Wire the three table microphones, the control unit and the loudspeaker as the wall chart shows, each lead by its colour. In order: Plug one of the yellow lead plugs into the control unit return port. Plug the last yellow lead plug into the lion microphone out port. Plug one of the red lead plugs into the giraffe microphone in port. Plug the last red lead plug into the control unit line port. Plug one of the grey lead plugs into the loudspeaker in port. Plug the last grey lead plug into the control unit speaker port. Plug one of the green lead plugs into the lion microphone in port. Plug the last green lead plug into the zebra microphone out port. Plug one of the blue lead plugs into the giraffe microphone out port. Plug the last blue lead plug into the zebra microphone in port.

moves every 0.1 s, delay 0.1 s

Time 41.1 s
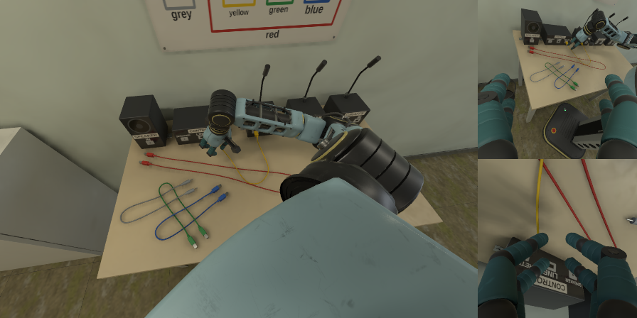C556 R478626350479595522433503425020t519482631i519518631m481518631r481482631e565590332 L401556231535549580593470478112t519566631i519434631m481434631r481566631e431548133 E455556

R460506494496481490500
R460506494494480489500
R461506494493480488500
R461506494492480489500
R463507496492481490500
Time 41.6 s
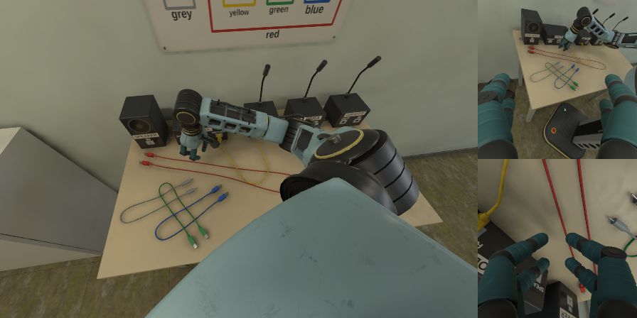C556 R461629348489599511458505409020t519482631i519518631m481518631r481482631e543594335 L401556231535549580593470478112t519566631i519434631m481434631r481566631e432548133 E455556

R466508498492481491500
R475510502494483493500
R485511505496486496500
R494508505499491499500
hold
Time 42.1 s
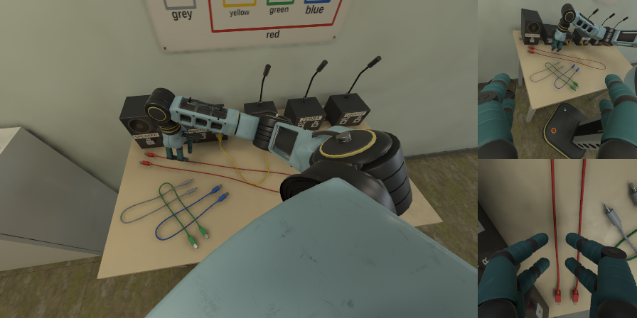C556 R450633348500600500483500402020t519482631i519518631m481518631r481482631e524591335 L401556231535549580593470478112t519566631i519434631m481434631r481566631e432548133 E455556

hold
R502500500500500500500
hold
hold
R501506500t500503500i500497500m500497500r500503500
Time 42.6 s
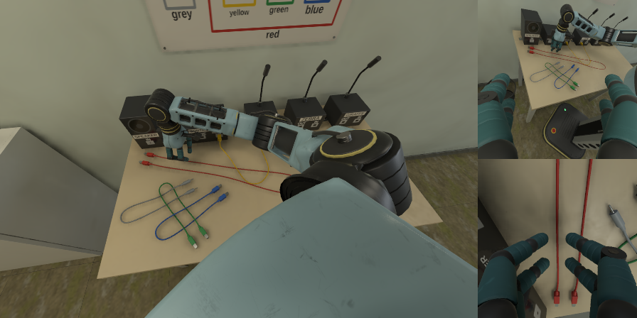C556 R449634348500600500485500401020t519482631i519518631m481518631r481482631e524591335 L401556231535549580593470478112t519566631i519434631m481434631r481566631e432548133 E455556

R501512499t500506498i500491497m500491497r500509497
R501517499t500503500i500498500m500497500r500503500
R501517499t500507498i500489496m500489496r500510496
R501515499t500498501i500502501m500502501r500498501
R501512499t500499501
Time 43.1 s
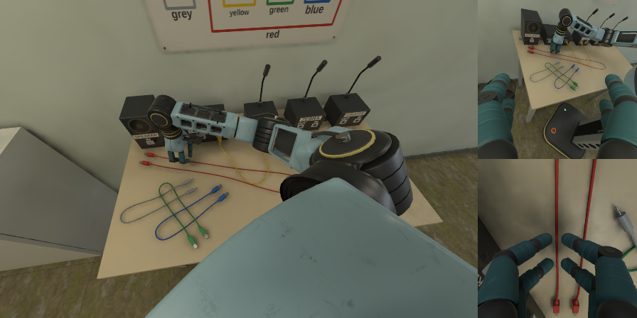C556 R449639348500600500485500401007t519488630i519511629m481510629r481489629e524592334 L401556231535549580593470478112t519566631i519434631m481434631r481566631e432548133 E455556

R501508500
R501505500
Rr500499501
hold
hold
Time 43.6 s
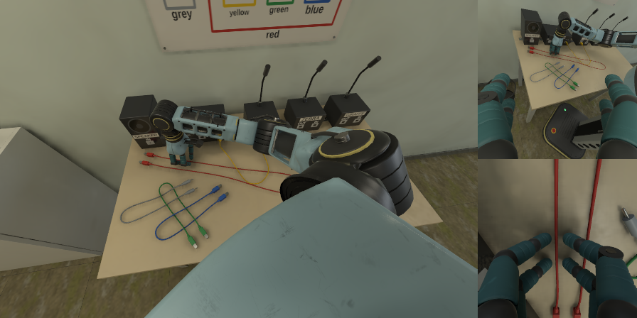C556 R449642348500600500485500401013t519485631i519514631m481514631r481485631e524593333 L401556231535549580593470478112t519566631i519434631m481434631r481566631e432548133 E455556

Rt500505500i500496500m500496500r500505500
hold
Rt500505500r500505500
Rt500505500i500496500m500496500r500505500
Rt500505500i500496500m500496500r500505500
Rt500505500i500496500r500505500
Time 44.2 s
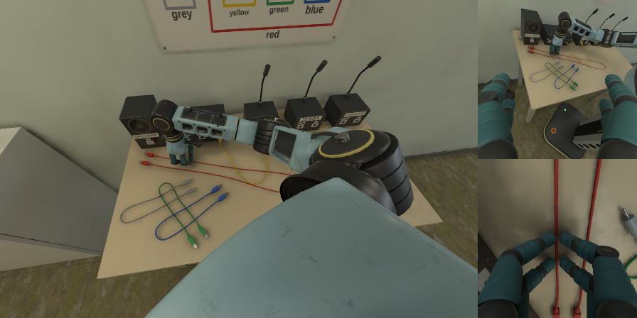C556 R449642348500600500485500401002t519492631i519510631m481510631r481491631e524593333 L401556231535549580593470478112t519566631i519434631m481434631r481566631e432548133 E455556

Rt500505500i500496500m500496500r500505500
Rt500505500i500496500m500496500r500505500
Rt500505500i500495500m500496500r500506500
Ri500494499m500495500
Rt500504499i500493499m500494500
Ri500491498m500493499
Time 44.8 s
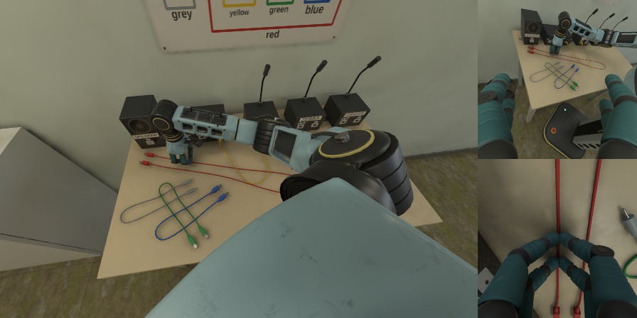C556 R449642348500600500485500401000t519496633i519509633m481508632r481495633e524593333 L401556231535549580593470478112t519566631i519434631m481434631r481566631e432548133 E455556

Rt500510495i500487494m500488494r500514493
Rt500521487i500470481m500471481r500530480
R504501499t500530478i500458465m500459466r500542464
R510500498t500532476i500456461m500458462r500544460
R518500497
R524500497
R526500497m500459463
